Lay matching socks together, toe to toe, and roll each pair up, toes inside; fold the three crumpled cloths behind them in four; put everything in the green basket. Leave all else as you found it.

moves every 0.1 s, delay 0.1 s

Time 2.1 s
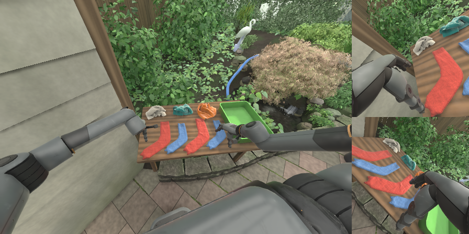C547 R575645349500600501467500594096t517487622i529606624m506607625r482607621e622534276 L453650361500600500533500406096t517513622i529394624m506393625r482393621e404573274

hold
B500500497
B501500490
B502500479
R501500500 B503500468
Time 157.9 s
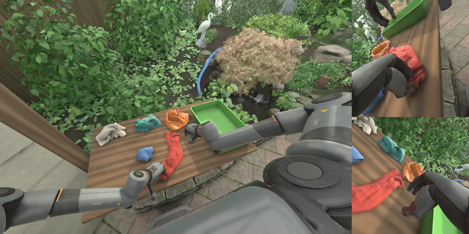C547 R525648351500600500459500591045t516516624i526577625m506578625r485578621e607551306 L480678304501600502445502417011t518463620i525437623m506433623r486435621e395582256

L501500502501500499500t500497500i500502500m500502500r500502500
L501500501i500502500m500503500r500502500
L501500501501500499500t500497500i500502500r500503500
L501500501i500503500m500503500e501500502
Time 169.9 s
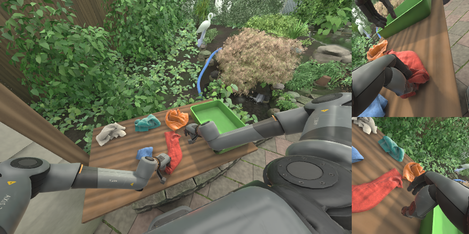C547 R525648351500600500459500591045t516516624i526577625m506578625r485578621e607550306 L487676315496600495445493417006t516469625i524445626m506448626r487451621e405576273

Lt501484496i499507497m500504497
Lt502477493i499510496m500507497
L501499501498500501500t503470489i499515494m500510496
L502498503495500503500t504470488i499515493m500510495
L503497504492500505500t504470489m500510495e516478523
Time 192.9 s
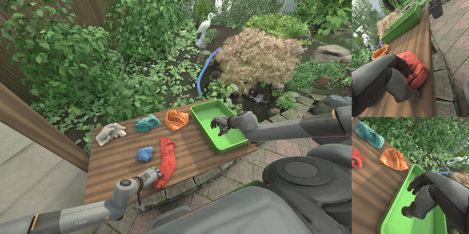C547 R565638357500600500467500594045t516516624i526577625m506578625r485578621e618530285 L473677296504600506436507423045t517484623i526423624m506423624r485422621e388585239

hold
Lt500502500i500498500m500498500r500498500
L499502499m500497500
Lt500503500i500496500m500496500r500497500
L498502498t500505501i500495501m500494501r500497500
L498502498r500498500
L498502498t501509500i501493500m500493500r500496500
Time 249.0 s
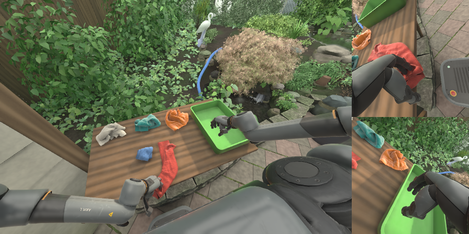C547 R565638357500600500467500594045t516516624i526577625m506578625r485578621e618530285 L473674281484596479442473423068t517493624i528408624m506408624r484414621e391574258

L498504493505499496500t500505500i501493500m500495500r500495500
L498504495505499496500i500496500
L498504496506499495500t500504500i500497500r500496500
L499504496507499495500m500499501
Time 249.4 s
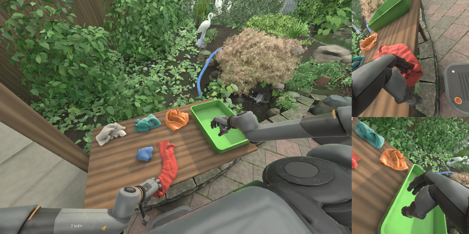C547 R565638357500600500467500594045t516516624i526577625m506578625r485578621e618530285 L473675279490599487443484420079t516498624i528402624m506403624r483409621e388577249

L498504496508499495500t500503500r500497500e495507476
L498505497509499493500i500500499e496508472
L498506497511499492500t500502500r500498500e497510467
L498507496512499492500i500501500
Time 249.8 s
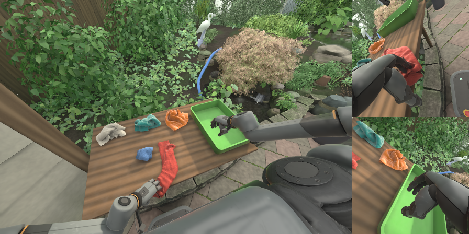C547 R565638357500600500467500594045t516516624i526577625m506578625r485578621e618530285 L473676278500600500443500418082t516501624i528402624m506403625r483406621e385581238

L498507496512499492500t501502500m500499500r500498500
L497507496512499492500i500502501
L498508496511499492500t500503500i500500501m500498500r500497500
L498509495510499493500t500502500m500498500r500498500
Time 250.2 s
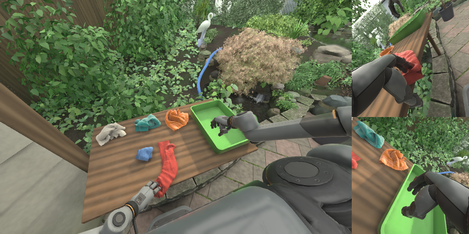C547 R565638357500600500467500594045t516516624i526577625m506578625r485578621e618530285 L472679278511598518446521419084t517503624i528402624m506402625r483404621e386586222

L498508496510500494500t500502500i500499500m500498500r500497500
L498506497508500495500
L499505498506500496500r500499500
L500503499503500497500
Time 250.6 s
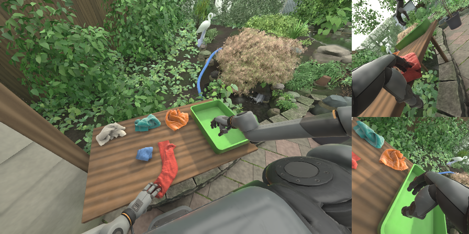C547 R565638357500600500467500594045t516516624i526577625m506578625r485578621e618530285 L472681277519593531449536422089t517505624i528401624m506399625r483401621e388589216

hold
Lm500501500
Li500501501
Lt500498500i500504501m500502500r500502500
L500500501501501500500i500503500m500501500r500506500
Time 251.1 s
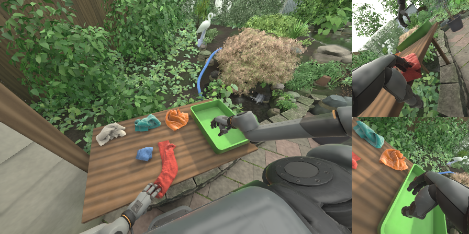C547 R565638357500600500467500594045t516516624i526577625m506578625r485578621e618530285 L472682277521592533450539423089t517505624i528400625m506399625r483401621e388589217

L500501502502502499500t500494501i500505500m500502500
L500501503503503498500t500497500i500503500m500504500r500502500
L500500504504504497500t500497500i499506500m500505500r500503500
L500501504504505497500t500498499m500505500r500503500
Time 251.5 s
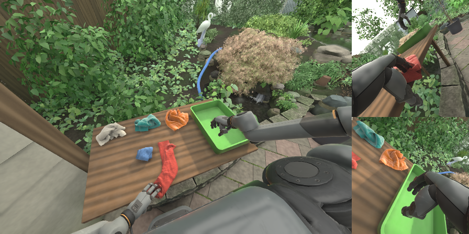C547 R565638357500600500467500594045t516516624i526577625m506578625r485578621e618530285 L472682278524590535448543426081t517501624i528404625m506403624r483406621e388589219

L501501504504505497500t500497499i500505500m500505500r500504500
L501501504504505497500t500497500i500504500m500505500r500504500
L501500504504505496500t500495500i499506500m500505500r500505500
L501500504504505496500t500494500m500505500
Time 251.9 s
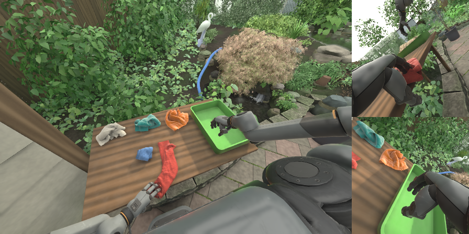C547 R565638357500600500467500594045t516516624i526577625m506578625r485578621e618530285 L473682280531586539445550433072t517498624i528410625m506409624r484410621e388588226

L500501503503505497500t500498500i500501500m500501500r500505500
L500500503502504498500t500495500i500504500m500502500r500505500
L501500502i500505500m500504500
L501499502500501501500t500495500m500505500
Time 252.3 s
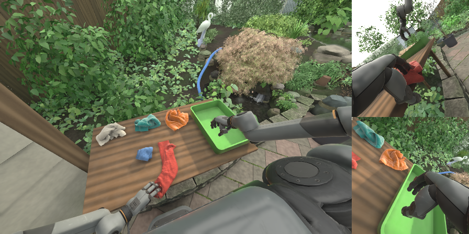C547 R565638357500600500467500594045t516516624i526577625m506578625r485578621e618530285 L473682281538583541444555439063t517493624i527414625m506412624r484416621e388588231

L501499502498501503500t500496500i500504500m500505500r500502500
L501498502495500505500t499500500i500501500m500500501r500503500
L501496502492500507500t500496500i500503500m500501500r500505500
L501495502490500509500t500499500i500502500m500502500r500501500
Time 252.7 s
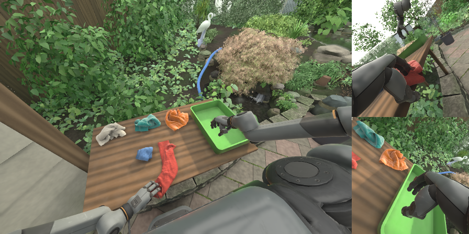C547 R565638357500600500467500594045t516516624i526577625m506578625r485578621e618530285 L473681282533587536440549437056t517489624i527418624m506416625r484419621e387586231

L501495502489500511500i500501500m500501500r500503500
L502496501490500510500t500495500i500503500m500502500r500503500
L501496501492500507500t500497500m500504500r500501500e503507477
L502495502494500505500i500502500m500501500r500502500e502504489
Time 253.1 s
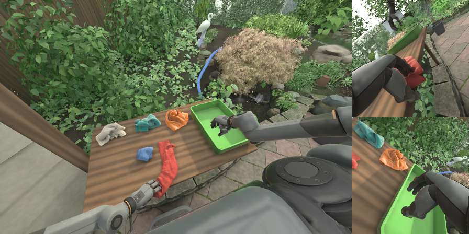C547 R565638357500600500467500594045t516516624i526577625m506578625r485578621e618530285 L474679282520595522434530431051t517486624i527419625m506417625r485423621e386586225

L502497502494500505500i500502500m500502500r500500499e500499505
L502498502492500508500i500501500r500502500
L501497502491500510500t500496500i500503500m500502500r500502500
L499498502491500509500t500499500i500502500m500502500r500501500
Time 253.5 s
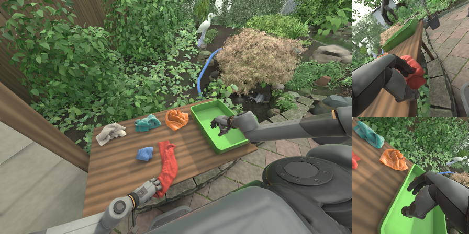C547 R565638357501600500467500594045t516516624i526577625m506578625r485578621e618530285 L475678283511599512432516429048t517484624i526421625m506420625r485424621e386585229

L500499500493500507500t500499500i500501500m500501500r500502500
L499500499496500505500t500495500i500503500m500502500r500503500
Lt500501500i500500501m500501500r500500501
Lt500496500i500503500r500502500
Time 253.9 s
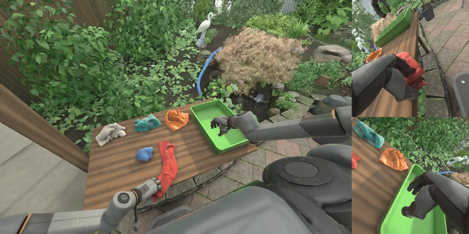C547 R565638357500600500467500594045t516516624i526577625m506578625r485578621e617530285 L474677282503600503431504428043t517481624i526423625m506421624r485426621e386578243

Lt500502500i500502500m500503500r500498500
Lt499500500m500501500r500500499
L500501500499500500500t499500500i500501500m500502500r500501500
L501501501498500501500t500495500i500503500m500501500r500503500
L502500502497501502500t500497500m500503500r500502500
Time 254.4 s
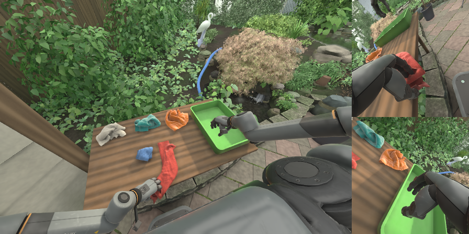C547 R565638357500600500467500594045t516516624i526577625m506578625r485578621e618530285 L474677282502600503431504428042t516481624i526423625m506422624r485426621e386578243

L502500503497501503500t500497500i499505500m500505500r500502500
L502500503496501504500t500498500i499506500r500502500
L502500503496501504500t500497500m500505500r500503500
L502500503496502504500t500496500i500505500m500505500r500504500
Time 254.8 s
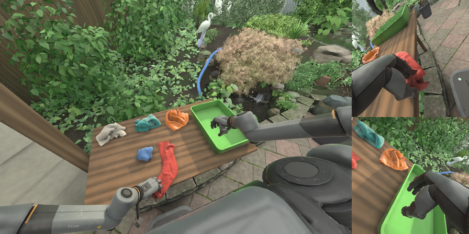C547 R565638357500600500467500594045t516516624i526577625m506578625r485578621e618530285 L475676283498600499429498429034t517478624i526427625m506427624r485429621e387575250

L502500502496502504500i500504500m500504500
L502501502497501503500t500496500i500504500m500504500r500503500
L502501502497500502500t500498499i500502499m500500501r500505500
L502501502498500502500t501494499i500504499m500501500r500505500
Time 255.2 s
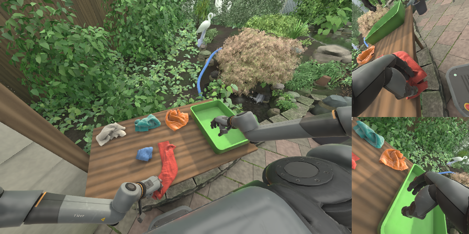C547 R565638357500600500467500594045t516516624i526577625m506578625r485578621e618530285 L475676284493600494428491431025t517474624i525432625m506432624r486433621e390572258

L502501502498501503500t500497500i500504500m500504500r500503500
L502501503498501503500t500497500m500505500r500502500
L503501503498501502500t500498500i500503500r500502500
L502501502498500501500t500497500i500504500m500504500r500503500
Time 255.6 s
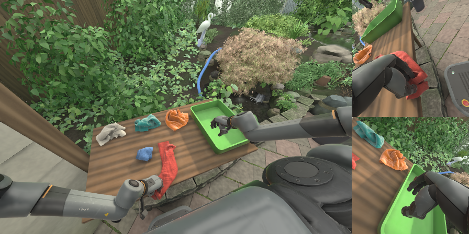C547 R565638357500600500467500594045t516516624i526577625m506578625r485578621e618530285 L476676285489599491428486432017t517470623i525437624m506436624r486437621e393571263

L502501502499500501500t500498500i500501500m500499500r500504500
Lt500495499i500502500m500501500r500504500
Lt500501500i500499500m500499500r500501500
Lt500497499i500501500m500501500r500503500
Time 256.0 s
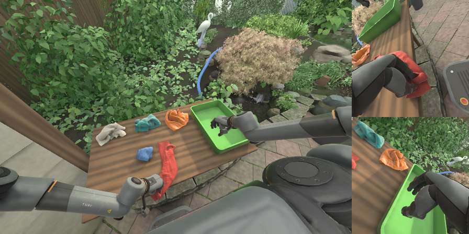C547 R565638357500600500467500594045t516516624i526577625m506578625r485578621e618530285 L477676285487599489428483433012t517467623i525440624m506438624r486441621e394570265

Lt500500501i500500501m500501501r500498500
Lt500499500i500500501m500499501r500502500
L500500501499500501500t500502501i500498501m500500501r500499500
L501500501495500504500i500498500r500497500
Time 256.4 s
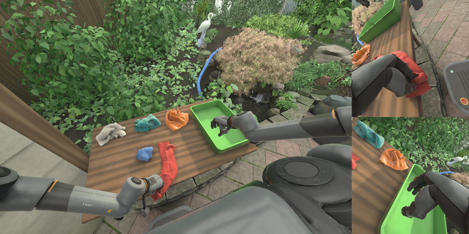C547 R565638357500600500467500594045t516516624i526577625m506578625r485578621e618530285 L477676285487599489428483433010t517466623i525441625m506439624r486442621e394570265

L502500501492499508500t500502500i500497500m500499500r500495500
L503499502489499511500i500497500m500498500
L503499502487499513500t500502500i500496500m500497500r500497500
L503499502487499514500i500496500m500497500
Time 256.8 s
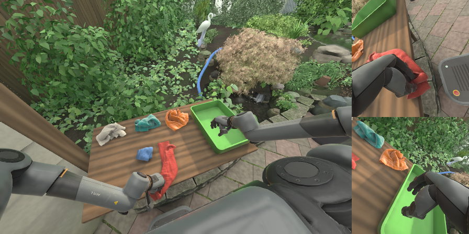C547 R565638357501600500467500594045t516516624i526577625m506578625r485578621e618530285 L477676286477595479431469435013t517468624i525439624m506439624r486438621e402564276

L502499501488499513500t500503500i501495500m500496500r500498500e542478531
L501499500491499510500t500502500i500495501
L500499499494499506500t500504500i501493501m500494501r500496500
Li501493501m500494501
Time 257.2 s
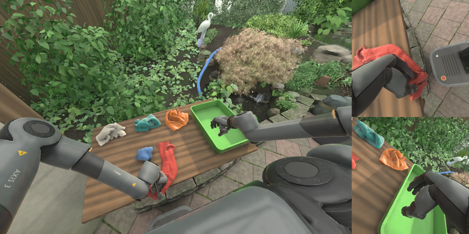C547 R565638357500600500467500594045t516516624i526577625m506578625r485578621e617530285 L477675286461584463439446442019t517470624i525435624m506436624r486436621e417555288

L499500498500498499500t500504500i501493500m500493501r500496500
L499501497502498498500t500504500i501492500m500492501r500496500
L498501496503498497500t500504500i501492500
L497501496504497495500t500505500i501490500m500491501r500495500
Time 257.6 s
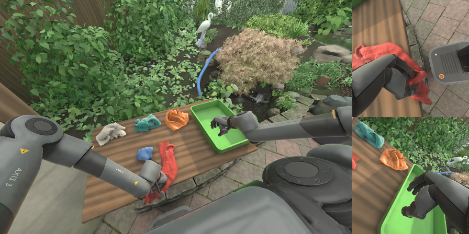C547 R565638357500600500467500594045t516516624i526577625m506578625r485578621e618530285 L477674285461584462441445441027t517475624i526431624m506431624r485432621e418554289

L497501496505497495500m500491500
L496501495505497495500t500505500i501489500m500489500r500495500
L496502495505497494500t500504500i501491501
L496502495506497494500t500506500i501489501m500490501r500495500
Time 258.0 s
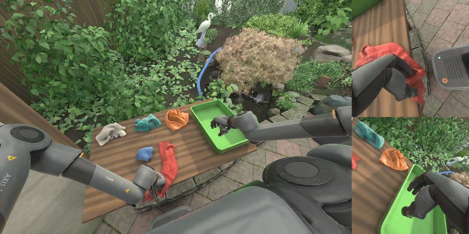C547 R565638357500600500467500594045t516516624i526577625m506578625r485578621e618530285 L476674284468589467440454435039t517479624i526425624m506424624r485427621e410557284

L496501495506497494500i501490501m500491501r500496500
L496502495506498494500t500506500i501488500m500489501r499494500
L496502495506498495500e484510482
L496502496505497496500t500506500i501488499m500490500r499494500
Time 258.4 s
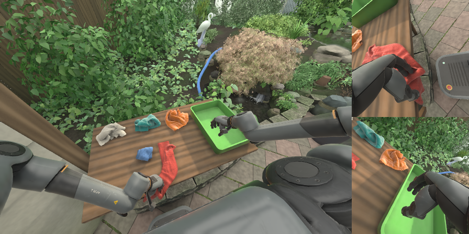C547 R565638357500600500467500594045t516516624i526577625m506578625r485578621e618530285 L474674282477594474438465429051t517485624i527418625m506417624r485421621e400562275

L497502497504497496500
L497502497504498497500t500506500i501490499m500491500r500495500
L497502498503499498500t500504500m500494500
L498501499i500496500
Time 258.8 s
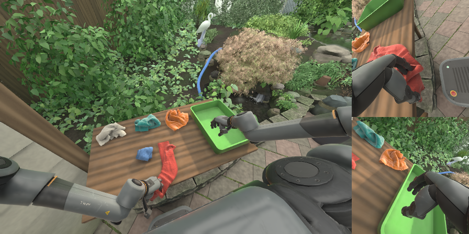C547 R565638357500600500467500594045t516516624i526577625m506578625r485578621e618530285 L473674280483597480439474425066t517491624i528409624m506409624r484415621e395565269

Li500499501m500499501
Li500501501m500501501
Li500502501m500502501
Li500503501m500503501
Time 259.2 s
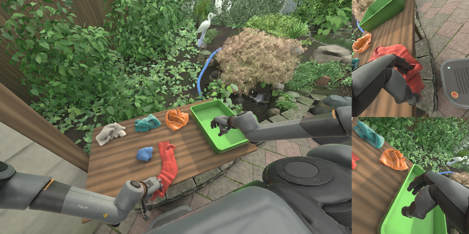C547 R565638357500600500467500594045t516516624i526577625m506578625r485578621e618530285 L473674280484597481439475425070t516494624i528407625m506407624r484413621e394566267

Li500504500
L499502499i500504500m500503500
Li500504500m500503500
Li500503500m500503500
hold
Li500502500m500502500
hold
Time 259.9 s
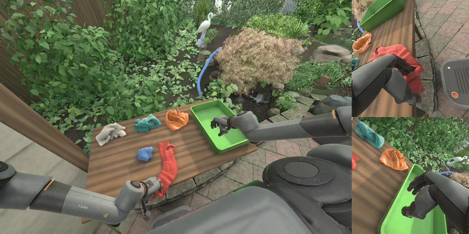C547 R565638357500600500467500594045t516516624i526577625m506578625r485578621e618530285 L473674280484597481439475425064t516494624i527413625m506413625r484413621e394566267

L499501499500499499500t500502500i500499500m500499500r500497500
L499502498502498498500i500498500m500498500
L499503497504496497500i500497500m500497500
L498504496506495495500t500503500i501495500m500494500r500497500
L498505495508494494500t500502500m500495500r500498500
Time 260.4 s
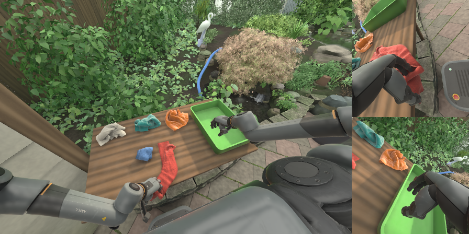C547 R565638357500600500467500594045t516516624i526577625m506578625r485578621e618530285 L473675280487598484440479423066t516495624i527413625m506412625r484411621e392568264

L498505493510493494500t500505500i501492499m500492500r500496500
L498506493511492493500t500502500i501494499r500498500
L498507493511493493500t500505500i501491499m500491500r500495500
L497507494511494493500t501503500r500497500
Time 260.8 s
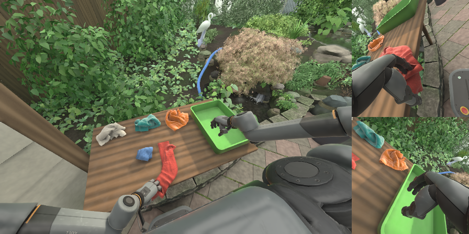C547 R565638357500600500467500594045t516516624i526577625m506578625r485578621e618530285 L473676278497600497447496415077t516499624i528406624m506406624r483407621e388576250

L497507495511495494500t501505500i501492500m500492500r500495500e498513474
L498507495511497494500
L498507497511499494500t500503500i500496500m500495500r500497500
L498507497510499494500t500503500r500497500
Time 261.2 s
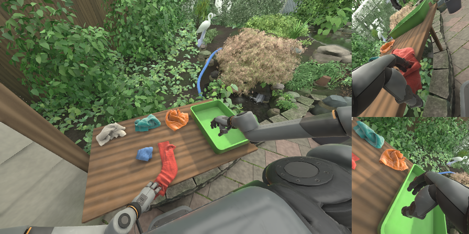C547 R565638357500600500466500594045t516516624i526577625m506578625r485578621e618530285 L473679276507599513453515413091t517504624i529397624m506398624r483402621e387582239

L498507498510500494500
L498508498511500494500t500502500m500499500r500497500
L499508499511500495500i500501500
L499508499510500495500t500502500r500498500
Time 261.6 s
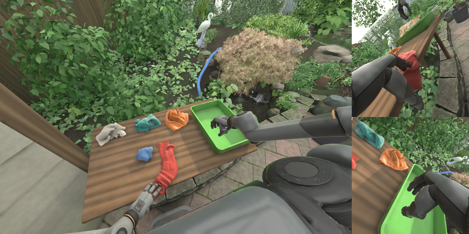C547 R565638357500600500467500594045t516516624i526577625m506578625r485578621e618530285 L473681276515594529456533416096t517507624i529395624m506395624r483399621e388586233

L499508499510501494500
L499508499510501494500t500502499r500498500
L500506499509501495500t500501500
L500504499508500496500t500498501i499505501m500502500r500502500
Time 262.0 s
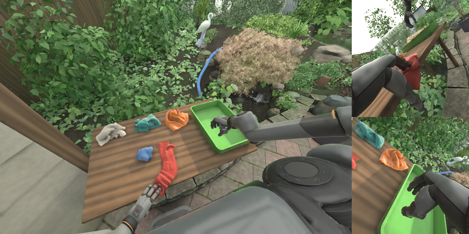C547 R565638357500600500467500594045t516516624i526577625m506578625r485578621e618530285 L473684276523587544459550423096t517509623i529395624m506394624r482397621e391591233

L500502500508501496500t500498501m500501501r500505500
L500501502507502496500t500494502i499506502m500503501r501506500
L500501504507503496500t500497500i499505500m500505500r500502500
L501501505507503496500t500497500i499506500m500507500r500504500
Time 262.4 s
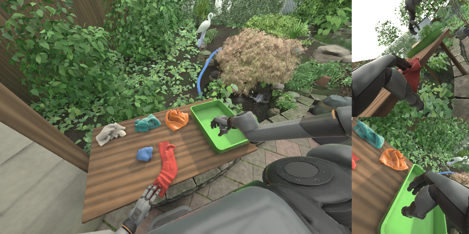C547 R565638357500600500467500594045t516516624i526577625m506578625r485578621e618530285 L473685277530579553461561431093t517507624i529399625m506395625r483401621e394594234

L501500505507504496500t500498500i500504500m500510500r500504500
L501500505506505497500t500497500i500505500m500506500
L501500506505505497500t500496500i499505500m500505500r500504500
L501500505505504497500t500495500m500505500r500504500
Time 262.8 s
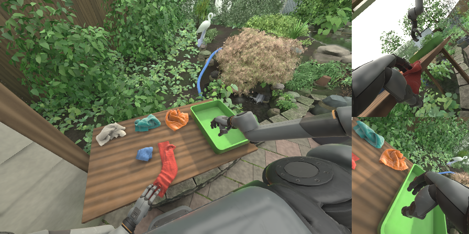C547 R565638357500600500467500594045t516516624i526577625m506578625r485578621e618530285 L474685279538571559461570440082t517503624i528405625m506405625r483405621e396596237

L501500504504504497500t500491500i500505500m500505500r500504500
L501500504503503497500t500497500i500505500m500505500r500504500
Lt500498500m500505500r500505500
Lt500498499
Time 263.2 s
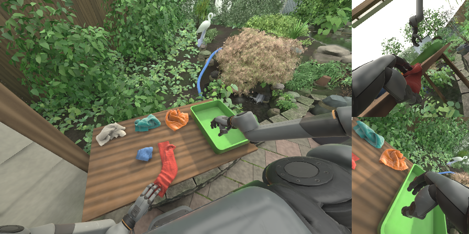C547 R565638357500600500467500594045t516516624i526577625m506578625r485578621e618530285 L474685281544566561461575447068t517495624i527412625m506410625r484410621e398597239

hold
Lt500497500
Lt500498500i500504500m500503500r501506500
L500500500499500501500t500497500i500503500r500503500
L500498501497500503500i500502500m500501500r500505500
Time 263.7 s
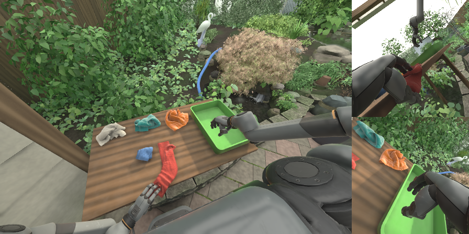C547 R565638357500600500467500594045t516516624i526577625m506578625r485578621e618530285 L474685281545565561462576447063t517493624i527413625m506413625r484414621e399598239

L501496501494500504500t500493500i500504500m500502500r500503500
L501495501492500505500t499496500i500505500m500505500
L501495502491500506500t499495500i500505500r500503500
L501494502491500507500t500497500i500505500m500505500r500503500
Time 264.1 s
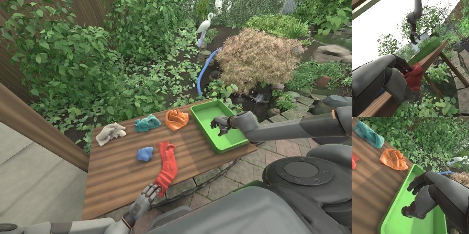C547 R565638357500600500467500594045t516516624i526577625m506578625r485578621e618530285 L475684281541572556458569442055t517487624i527417625m506416625r484419621e395594240

L501494502490500508500t500496500i500505500m500505500r500505500
L501494502489500508500t500496500i500505500m500505500e490485504
L501494502489500508500t500496500i500505500m500505500r500505500
L501495502489500507500t500496500i500505500m500506500
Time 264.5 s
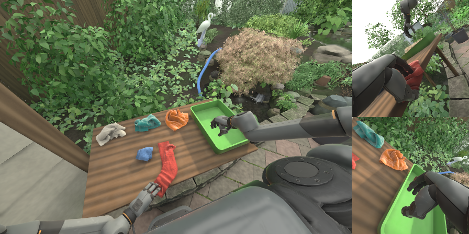C547 R565638357500600500467500594045t516516624i526577625m506578625r485578621e618530285 L475681282532584544450554432046t517484624i526421625m506421625r485423621e390587241

L501495502489500507500i500505500m500506500r500503500
L501496502489500508500i500502500m500502500r500504500
L501496503489500509500t500494499i500504499m500503499r500504500
L502496503488501510500t500501500i500501500m500502499r500502500
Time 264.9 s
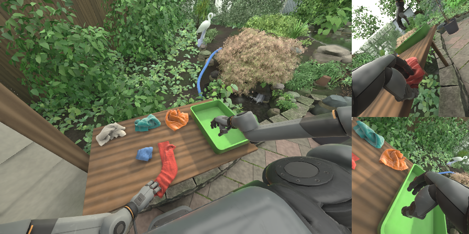C547 R565638357500600500467500594045t516516624i526577625m506578625r485578621e618530285 L475679282521593529445536425039t517480624i526426625m506425625r485427621e387583241

L502496503487501509500t500497500i500503500m500503500r500503500
L502497502488501509500t500499500i500501500r500500499
L501498502489501508500m500501500r500502500e505487528
L501498502491500507500t500494499i500503499m500502499r500502500
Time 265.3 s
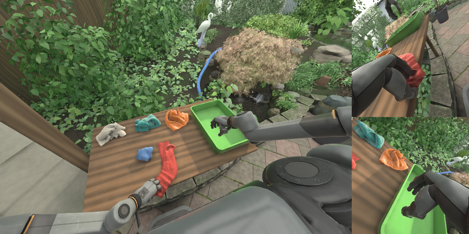C547 R565638357500600500467500594045t516516624i526577625m506578625r485578621e618530285 L476677283509599512440515421034t517478623i526428625m506427625r485431621e387579245

L500499501494500505500t500500501i500500501m500501500r500501500
Lt500497500i500502500m500502500r500502500
Lt501494499i500504500m500503500
Lt500499500i500501500m500500501r500499500
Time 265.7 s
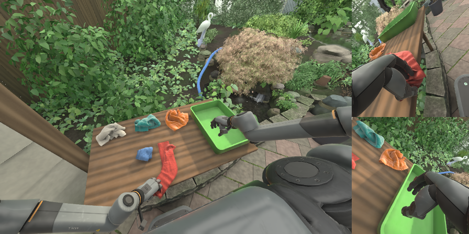C547 R565638357500600500467500594045t516516624i526577625m506578625r485578621e617530285 L475677283502600502439503421031t517475624i526429625m506428624r486432621e389575253

Lt500503500m500502500r500497500
Lt499502501i500502500m500503500r500499500
L500501501501500500500t500498500i500502500m500501500r500504500
L501502501502500499500t500501500i500500501r500502500
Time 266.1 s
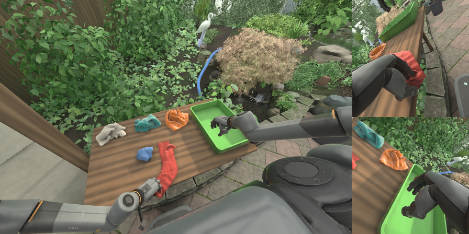C547 R565638357500600500467500594045t516516624i526577625m506578625r485578621e618530285 L475677283502600503439503421028t517475623i526431624m506430624r485431621e389575253

L501502502502500498500t500499500i500501500m500502500r500503500
L501501502502500498500t500495499i500502500r500503500
L501501502502500498500t500497500i500503500m500502500
L501501503t500496500i500504500m500504500r500504500
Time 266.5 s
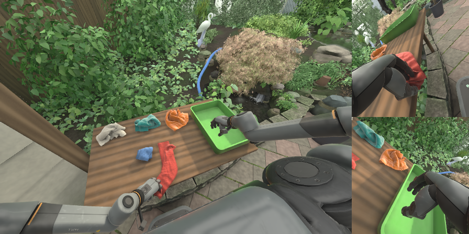C547 R565638357500600500467500594045t516516624i526577625m506578625r485578621e618530285 L476677283504600505439507421024t517473623i525434624m506432624r486435621e389577252

L501501503t500497500i500504500m500504500
L501501503i500504500m500504500r500504500
L501501502t500496500i500504500m500504500
Lt500496500i500504500m500504500r500504500
